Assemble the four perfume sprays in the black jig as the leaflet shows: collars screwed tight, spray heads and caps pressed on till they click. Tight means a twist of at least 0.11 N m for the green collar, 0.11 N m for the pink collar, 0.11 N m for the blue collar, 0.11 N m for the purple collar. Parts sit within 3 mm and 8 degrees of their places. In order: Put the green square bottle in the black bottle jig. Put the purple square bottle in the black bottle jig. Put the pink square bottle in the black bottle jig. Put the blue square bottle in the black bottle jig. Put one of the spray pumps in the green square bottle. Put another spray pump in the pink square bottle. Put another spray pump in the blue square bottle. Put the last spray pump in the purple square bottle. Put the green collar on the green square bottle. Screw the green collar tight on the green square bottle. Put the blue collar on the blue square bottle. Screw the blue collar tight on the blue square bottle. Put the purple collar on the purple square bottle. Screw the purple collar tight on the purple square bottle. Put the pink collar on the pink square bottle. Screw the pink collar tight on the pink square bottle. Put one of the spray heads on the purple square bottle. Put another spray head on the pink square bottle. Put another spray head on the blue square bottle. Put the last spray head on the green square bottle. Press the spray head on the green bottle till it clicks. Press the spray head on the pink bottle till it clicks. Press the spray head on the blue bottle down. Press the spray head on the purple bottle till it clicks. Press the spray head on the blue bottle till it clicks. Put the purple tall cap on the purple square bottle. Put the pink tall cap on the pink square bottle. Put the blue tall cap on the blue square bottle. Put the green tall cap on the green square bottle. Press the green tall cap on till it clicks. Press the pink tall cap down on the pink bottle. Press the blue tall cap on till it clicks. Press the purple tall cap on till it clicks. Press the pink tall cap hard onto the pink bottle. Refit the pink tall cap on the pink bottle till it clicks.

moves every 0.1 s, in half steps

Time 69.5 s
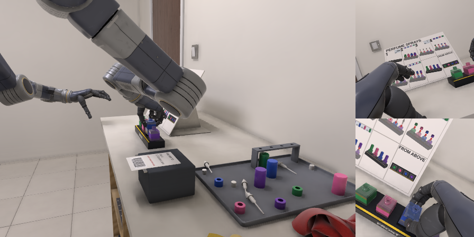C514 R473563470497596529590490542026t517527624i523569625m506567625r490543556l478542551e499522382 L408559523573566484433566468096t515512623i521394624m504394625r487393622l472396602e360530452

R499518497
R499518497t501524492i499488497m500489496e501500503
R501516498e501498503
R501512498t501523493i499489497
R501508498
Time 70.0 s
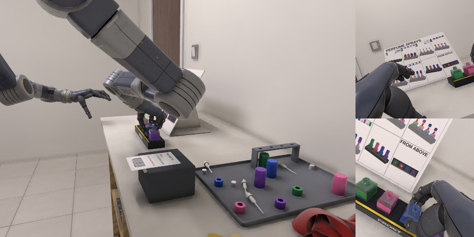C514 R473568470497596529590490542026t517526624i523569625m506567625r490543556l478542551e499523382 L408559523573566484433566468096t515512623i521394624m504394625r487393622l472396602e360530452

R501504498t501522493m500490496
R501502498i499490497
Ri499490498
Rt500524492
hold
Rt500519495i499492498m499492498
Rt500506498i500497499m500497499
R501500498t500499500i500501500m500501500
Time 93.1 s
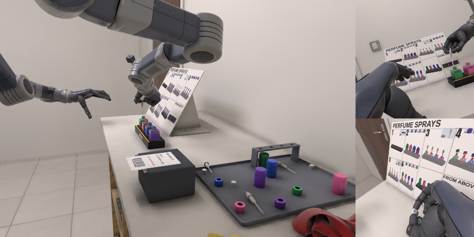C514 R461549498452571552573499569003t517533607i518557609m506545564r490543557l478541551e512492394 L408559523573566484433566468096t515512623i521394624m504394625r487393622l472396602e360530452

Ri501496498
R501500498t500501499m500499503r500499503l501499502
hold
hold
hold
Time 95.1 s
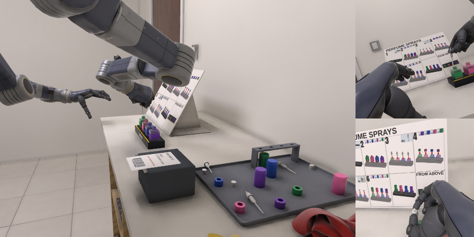C514 R462549498489571570599499516003t517533607i518556609m506544567r490541560l478540555e496507406 L408559523573566484433566467096t515512623i521394624m504394625r487393622l472396602e360530452

R500498500500466500500
R504498497500460500500e544478460
R504496497499458502500
R503498499499458502500
R500498500502460501500e535468469
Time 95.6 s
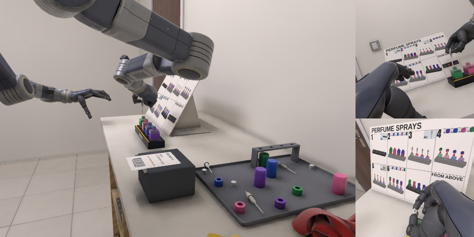C514 R462549499464571561586499551003t517533607i518556609m506544567r490541560l478540555e507502396 L408559523573566484433566468096t515512623i521394624m504394625r487393622l472396602e360530452

R500498500500460500500t500502499i501495497r500500499l501500499
R502498501497462501500m500500499
R504498500490476497500t500503498i501494497m500500498r500501498l500501498
R507498499483492493500m500500497r500501498
R503500499487498495500t500502498i501495497m500500498r500501498
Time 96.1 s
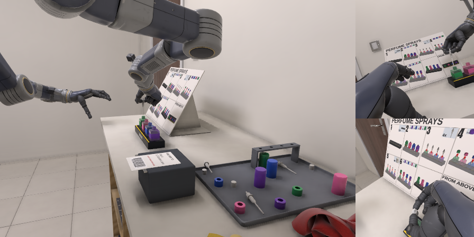C514 R463549499454576546573502569002t517533607i518557609m507544565r490542558l478541553e512490396 L408559523573566484433566468096t515512623i521394624m504394625r487393622l472396602e360530452

R500504500t500500499i501496498m500500501r500500499
R499508497r500499501l501500501e495498509
R499512497m500500503r500499502l501499502
R501518498
R499524497
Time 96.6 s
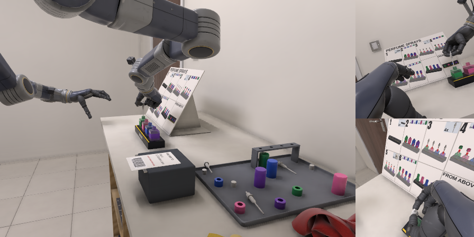C514 R463553499454577545572503569003t517532607i519556609m507544567r490541560l479540554e511490397 L408559523573566484433566468096t515512623i521394624m504394625r487393622l472396602e360530452

R499526497
R499526497
R499524497e493514505
R499522497
R499522497
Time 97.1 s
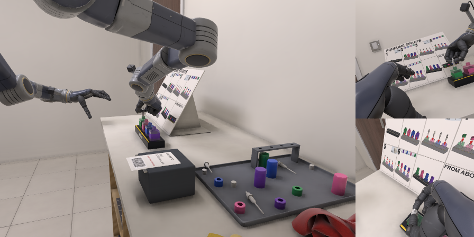C514 R462560498454577545572503569003t517532607i519556609m507544567r490541560l479540554e510495397 L408559523573566484433566468096t515512623i521394624m504394625r487393622l472396602e360530452

R499518497
R498514499
R498512499
R499508497
R499506497
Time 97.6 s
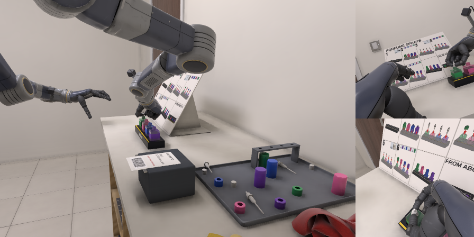C514 R462563499454577545572503569003t517532607i519556609m507544567r490541560l479540554e509498396 L408559523573566484433566468096t515512623i521394624m504394625r487393622l472396602e360530452

hold
hold
Ri500498499
Ri500499500
R499500497t500499500i500501500
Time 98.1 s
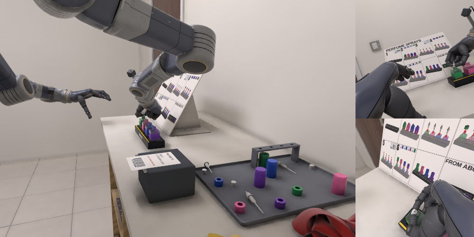C514 R462564499454577545572503569003t517532607i519556608m507544567r490541560l479540554e509499396 L408559523573566484433566468096t515512623i521394624m504394625r487393622l472396602e360530452

Rt500497500i500502500
Rt500496500i500504500
Rt500495500i500505500
Rt500498500i499510500m500499503r500500502l500500502
Rt500501500i499506500m500499505r500500503l500499504
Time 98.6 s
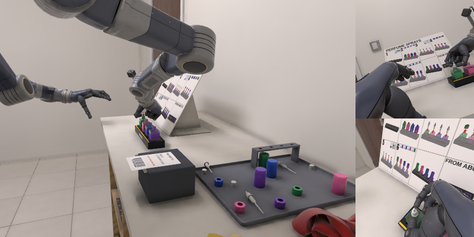C514 R462564499454577545572503569011t517527607i519562608m507544568r490541560l479540555e509499396 L408559523573566484433566468096t515512623i521394624m504394625r487393622l472396602e360530452

Rm500500505r500501503
R499496497r500500502
R503494495m500500502r500500502l500500502
R516480479499492497500
R530468455497482496500e536438469
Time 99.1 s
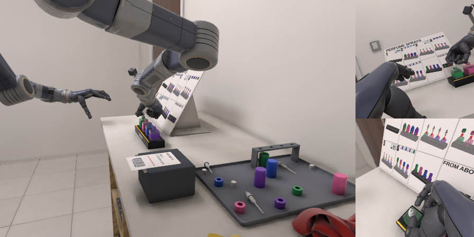C514 R464562497454577543571503571011t517529607i518566608m507543574r490541564l478539559e510496394 L408559523573566484433566467096t515512623i521394624m504394625r487393622l472396602e360530452

R547468428497472496500r500499501l501500500e548412448
R558480406496460495500e544390442
R564490396495450493500r500499501
R565494394496444491500
R566496392497440489500
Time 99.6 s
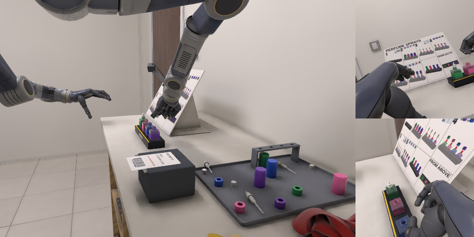C514 R480558469446582518534502594011t517529607i518566608m507543574r490540566l479539559e520468380 L408559523573566484433566468096t515512623i521394624m504394625r487393622l472396602e360531452

R564498391498434487500e493418487
R561496392499430486500e499454472
R560498394499428486500e506492458
R560500394500428487500e511520445
R558500395502428488500e512538443
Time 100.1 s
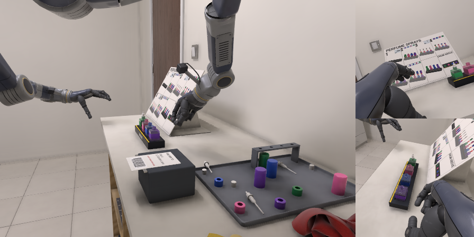C514 R496557443455588489478500597011t517529607i518566608m507543574r490540566l479539559e521459369 L408559523573566484433566467096t515512623i521394624m504394625r487393622l472396602e360530452

R557500397505428487500e509546444
R556500398507428488500e505544455
R555500396508428489500e503534465
R556500394510428489500e501524476
R558500390511428492500e500514479
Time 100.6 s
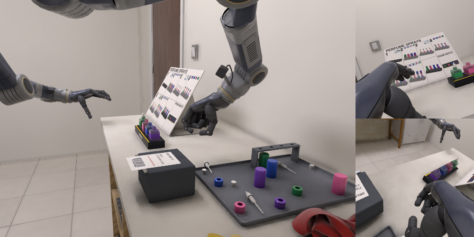C514 R514558412481594473418500558011t517529607i518566608m507543574r490540566l479539559e522468356 L408559523573566484433566468096t515512623i521394624m504394625r487393622l472396602e360530452

R559498389510430494500
R561498388512432495500
R561500388511434497500
R560502387510440498500e494506465
R558508390510446498500e494518461
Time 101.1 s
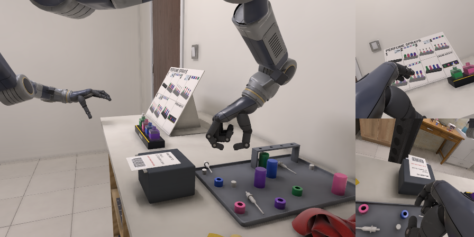C514 R531558382499598478400499503011t517529607i518566608m507543574r490540566l479539559e521467347 L408559523573566484433566468096t515512623i521394624m504394625r487393622l472396602e360530452

R548526408507456499500e495522475
R537544429504466500500e499528493
R522554458504476500500
R510550481503486499500
R501530494e503528508
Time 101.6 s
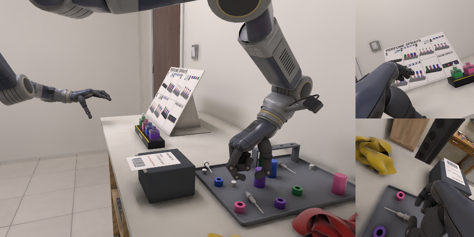C514 R539570369503598483402499479011t517529607i518566608m507543574r490540566l479539559e520475344 L408559523573567484433566468096t515512623i521394624m504394625r487393622l472396602e360530452

R498508499498498499500e499514502
hold
hold
hold
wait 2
R496498500
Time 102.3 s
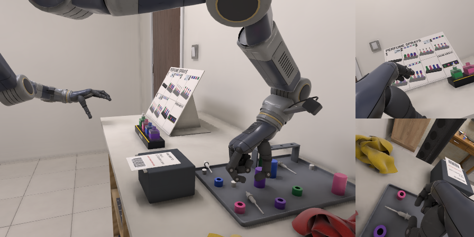C514 R539570369503598482402500479011t517529607i518566608m507543574r490540566l479539559e520477344 L408559523573566484433566468096t515512623i521394624m504394625r487393622l472396602e360531452

hold
hold
hold
R498516499
R498534499503500499500
R498540499
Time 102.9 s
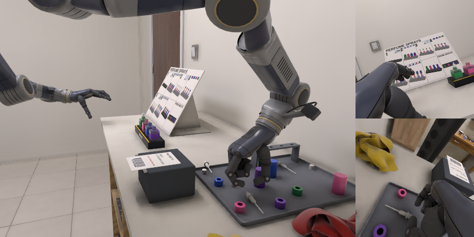C514 R539574369503598483402500479011t517529607i518566608m507543574r490540566l479539559e520479344 L408559523573566484433566468096t515512623i521394624m504394625r487393622l472396602e360531452

R499538502e497536510
R497532501e496538507
R496526498e495530504
R498512499e498516504
hold
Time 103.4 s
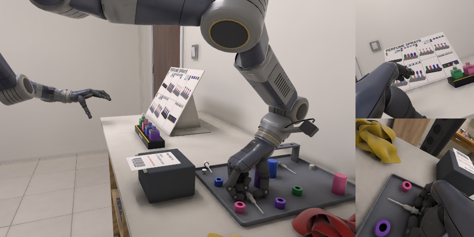C514 R539581369504598483402500479011t517529606i518566608m507543574r490540566l479539559e519486345 L408559523573566484433566468096t515512623i521394624m504394625r487393622l472396602e360530452

Ri499499500
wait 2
R498502499
R498500499t500504501i500496500
Ri500495500
Rt500504500
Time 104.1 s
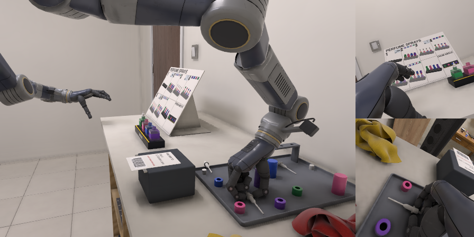C514 R539581369504599483402500479006t517531607i518562608m507543574r490540566l479539559e519486345 L408559523573566484433566468096t515512623i521394624m504394625r487393622l472396602e360530452

R496500500i500495500
Rt500503500i501495500
Rt500503500i501495500
Rt500503500i501495500
R496498498t500502500i500499500
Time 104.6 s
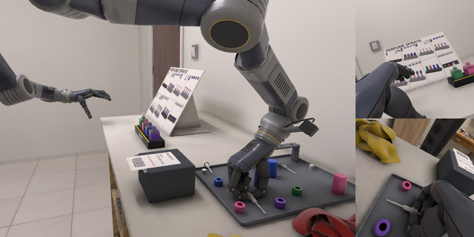C514 R539581369504599483402500479001t517534607i519556608m507543574r490540566l479539559e519486345 L408559523573566484433566468096t515512623i521394624m504394625r487393622l472396602e360530452

Rt500500499i500498499
R498490499t501503498i501496497m500500497r500500497l500500498
R498482499
R498474499i500497499m500500497r500500497l501500497
R496472498t500502500m500500497r500500497
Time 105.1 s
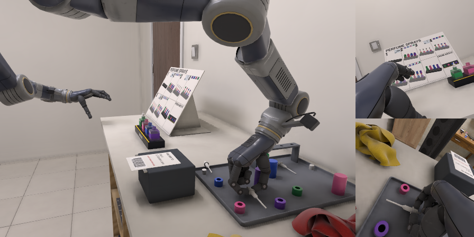C514 R539577369504599483402500479000t518534606i519555608m507543571r490540563l479539557e519484344 L408559523573566484433566468096t515512623i521394624m504394625r487393622l472396602e360530452

R496480498i500498499m500500497l500501498
R498492499r500501498
Rl500501499
hold
R495494502
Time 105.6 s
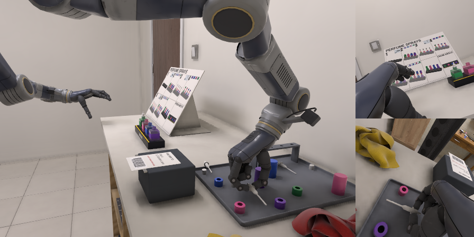C514 R539575369504599483402500479000t518534606i519555608m507543568r490541560l479540555e519482343 L408559523573566484433566468096t515512623i521394624m504394625r487393622l472396602e360530452

R488474514504504500500
R479452532511506501500
R465442554518510505500
R452440574524514506500
R445444587529516504500
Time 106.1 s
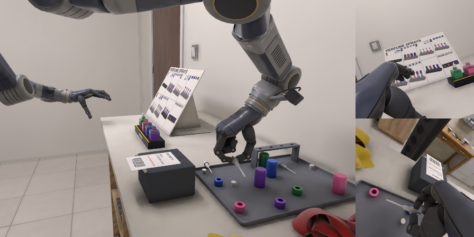C514 R530562384500600498401500487000t518534606i519555608m507543568r490541560l479540555e518476338 L408559523573566484433566468096t515512623i521394624m504394625r487393622l472396602e360530452

R441448591534518504500t500503498i500497498m500501499l500500499
R440448593538522504500i501496498m500501498r500501499
R440450593541524504500t500504498m500501498r500501498l500501498
R439452594543524500500i501495498m500500497r500501498
R436456595544524498500m500500497r500501498l500501498
